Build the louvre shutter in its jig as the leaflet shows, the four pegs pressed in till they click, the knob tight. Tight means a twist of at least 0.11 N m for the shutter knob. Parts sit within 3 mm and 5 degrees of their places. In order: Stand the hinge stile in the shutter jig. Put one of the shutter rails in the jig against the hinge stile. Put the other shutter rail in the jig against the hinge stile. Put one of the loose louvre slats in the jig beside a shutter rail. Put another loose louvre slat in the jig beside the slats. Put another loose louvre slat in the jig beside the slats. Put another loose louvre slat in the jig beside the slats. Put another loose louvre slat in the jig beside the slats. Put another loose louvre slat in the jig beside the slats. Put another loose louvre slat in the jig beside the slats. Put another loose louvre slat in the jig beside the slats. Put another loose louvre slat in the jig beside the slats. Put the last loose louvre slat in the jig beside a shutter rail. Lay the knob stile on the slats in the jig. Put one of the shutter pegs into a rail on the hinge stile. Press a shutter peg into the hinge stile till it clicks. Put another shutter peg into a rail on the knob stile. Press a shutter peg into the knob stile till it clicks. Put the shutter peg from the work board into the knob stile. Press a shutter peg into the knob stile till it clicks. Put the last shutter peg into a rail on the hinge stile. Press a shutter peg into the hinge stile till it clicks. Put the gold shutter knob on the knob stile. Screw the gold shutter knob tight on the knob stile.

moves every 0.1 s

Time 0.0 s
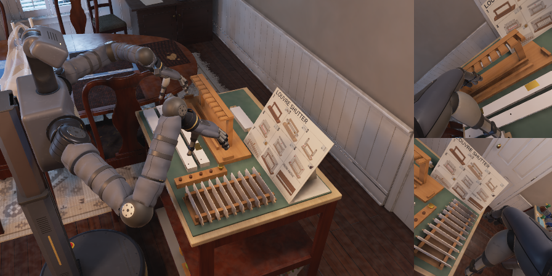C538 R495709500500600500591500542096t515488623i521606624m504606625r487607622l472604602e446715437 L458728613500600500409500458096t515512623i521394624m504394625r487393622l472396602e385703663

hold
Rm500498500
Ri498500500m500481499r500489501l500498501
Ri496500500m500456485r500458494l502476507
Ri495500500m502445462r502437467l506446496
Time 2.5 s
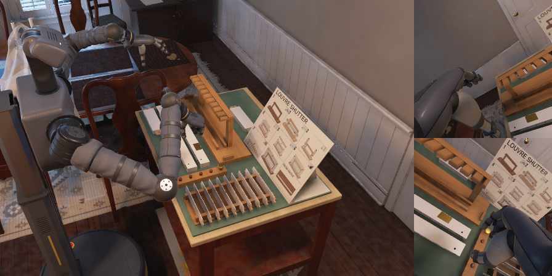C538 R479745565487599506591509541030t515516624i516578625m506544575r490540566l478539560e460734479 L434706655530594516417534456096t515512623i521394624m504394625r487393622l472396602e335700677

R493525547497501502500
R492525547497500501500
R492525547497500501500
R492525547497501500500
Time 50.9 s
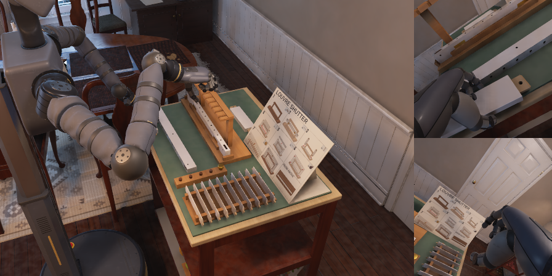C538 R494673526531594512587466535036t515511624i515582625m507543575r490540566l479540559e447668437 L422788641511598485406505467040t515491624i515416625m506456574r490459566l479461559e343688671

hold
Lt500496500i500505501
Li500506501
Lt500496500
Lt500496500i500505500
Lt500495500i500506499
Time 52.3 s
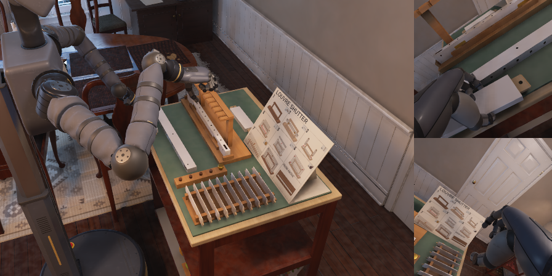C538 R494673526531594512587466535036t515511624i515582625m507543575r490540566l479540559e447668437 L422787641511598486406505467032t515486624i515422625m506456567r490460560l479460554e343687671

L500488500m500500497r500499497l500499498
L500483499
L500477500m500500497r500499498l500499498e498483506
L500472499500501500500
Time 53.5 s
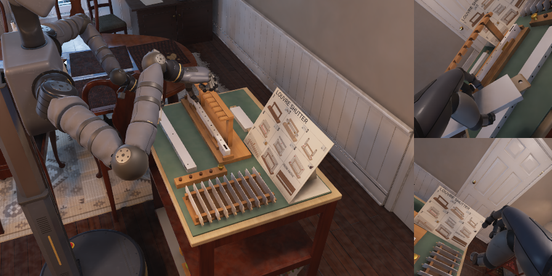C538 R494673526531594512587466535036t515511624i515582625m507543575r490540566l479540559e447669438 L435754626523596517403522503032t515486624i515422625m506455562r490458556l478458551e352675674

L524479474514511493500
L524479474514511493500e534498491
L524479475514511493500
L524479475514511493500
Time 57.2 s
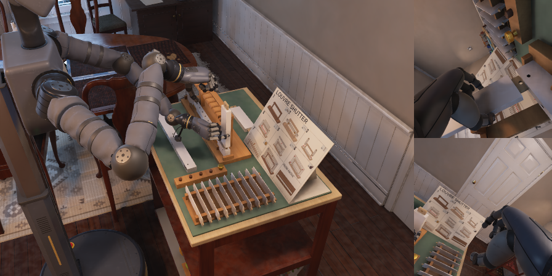C538 R494673526531594512587466535036t515511624i515582625m507543575r490540566l479540559e447668437 L511754580593517532467501595032t515486624i515422625m506455562r490458556l478458551e405697624

L499507500
L500509500
L500508500
L499507500
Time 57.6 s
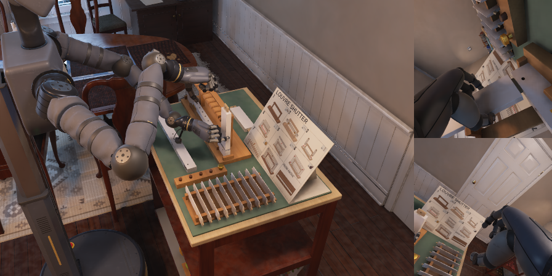C538 R494673526531594512587466535036t515511624i515582625m507543575r490540566l479540559e447668437 L511758580593517532467501595032t515486624i515422625m506455562r490458556l478458551e405699622

L499505500
L500502500
hold
hold
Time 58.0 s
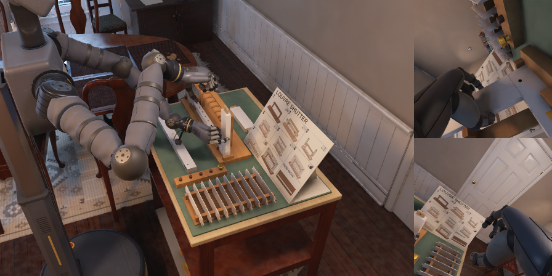C538 R494673526531594512587466535036t515511624i515582625m507543575r490540566l479540559e447668438 L511759580593517532467501595032t515486624i515422625m506455562r490458556l478458551e405700621

hold
Lt501484498i501516498
Lt501500500i500501500
Lt500502500i500499500
Lt500503500i500498500
Lt500503500i500497500
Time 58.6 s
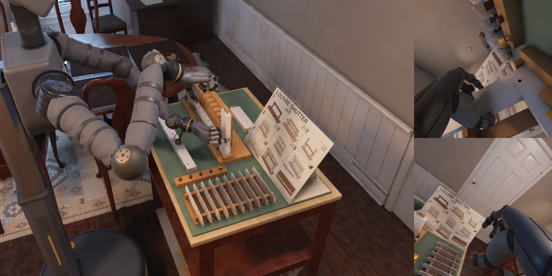C538 R494673526531594512587466535036t515511624i515582625m507543575r490540566l479540559e447668437 L511759580593517532467501595036t514488624i515419625m506455562r490458556l478458551e405700621

Lt500508500i500493500m500501503r500501502l500501501
Lt501505500i501493500m500501507r501503503l501503503
L500500500i500497500m500501509r500501506l501502506
Lr500501504l501502505
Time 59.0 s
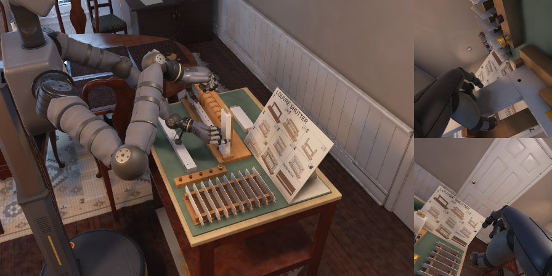C538 R494673526531594512587466535036t515511624i515582625m507543575r490540566l479540559e447668438 L511759580593517532467501595044t515494624i515413625m506457570r490460561l479460555e405700621

Lt500499500i500501500m500500505r500500503l500500502
L497500499r500500502l500500502
L493498497r500500502l500500502
L486498495m500500501r500500502
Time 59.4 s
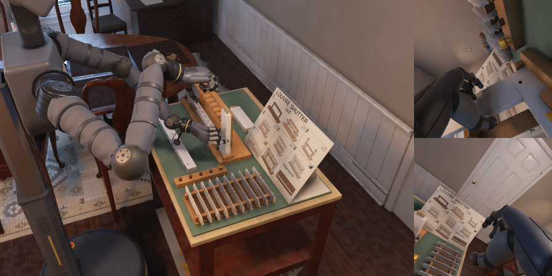C538 R494673526531594512587466535036t515511624i515582625m507543575r490540566l479540559e447668438 L509759579593517532467501595043t515493624i515414625m506457574r490460564l478461558e404700622

L478499493r500500502l500500502e495499515
L474494496497498501500r500500502
L474482505491493502500
L476472514487490503500
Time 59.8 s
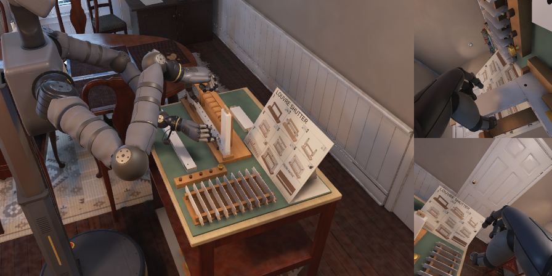C538 R494673526531594513587466535036t515511624i515582625m507543575r490540566l479540559e447669438 L498754579591522536461509592043t515493624i515414625m506457574r490460566l478461559e400699631

L477468519486489504500
L478466522485489504500e486485531
L479465523485489504500e486483530
L480464525486488504500e484484529
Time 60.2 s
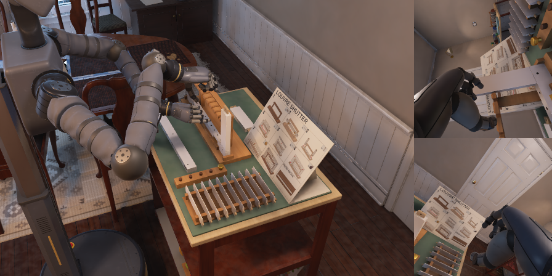C538 R494673526531594512587466535036t515511624i515582625m507543575r490540566l479540559e447668437 L488740589582536544446525580043t515493624i515414625m506457574r490460566l478461559e394693645

L481464527486488504500e483483528
L481463528485489503500e481483527
L480463530485489503500e480482525
L480463531486488504500
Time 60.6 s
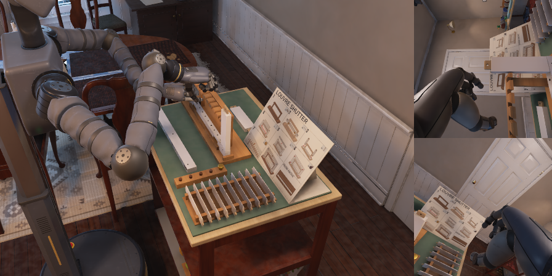C538 R494673526531594513587466536036t515511624i515582625m507543575r490540566l479540559e447669438 L479724602572551548432538563043t515493624i515414625m506457574r490460566l478461559e385686657

L480462531486488504500
L480462532486488503500
L480462533486488503500e475477521
L480463534486488503500e474475520
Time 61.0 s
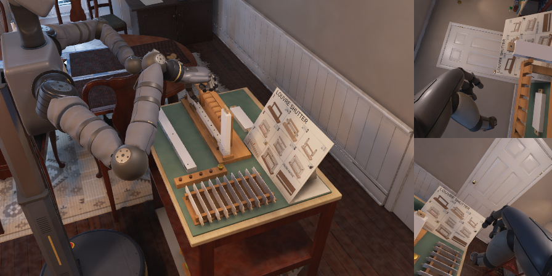C538 R494673526531594512587466536036t515511624i515582625m507543575r490540566l479540559e447668438 L471711614562562547422544544043t515493624i515414625m506457574r490460566l478461559e374677666

L480463534486488503500e472476518
L479464534486488503500e470478516
L478465535486488503500e468479514
L477467534486488503500e467480512
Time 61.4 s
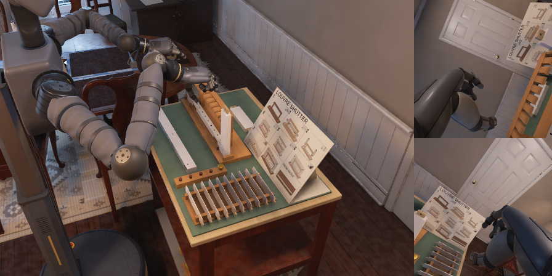C538 R494673526531594512587466535036t515511624i515582625m507543575r490540566l479540559e447669437 L460694630550576542414548516043t515493624i515414625m506457574r490460566l478461559e361667673

L476468533486488503500e466481510
L476470532486488503500e466482508
L475472530486487502500
L475474529486487502500
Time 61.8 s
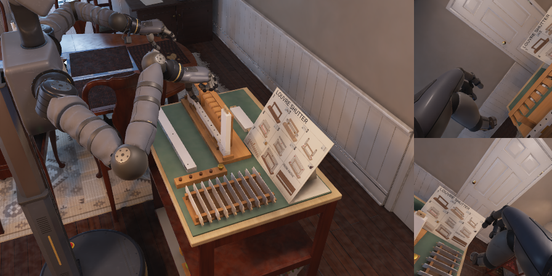C538 R494673526531594512587466536036t515511624i515582625m507543575r490540566l479540559e447668437 L448682643541585533412546490043t515493624i515414625m506457574r490460566l478461559e346660677

L474477527486487502500
L474479524487487502500
L474482521487487502500
L479487517488489502500
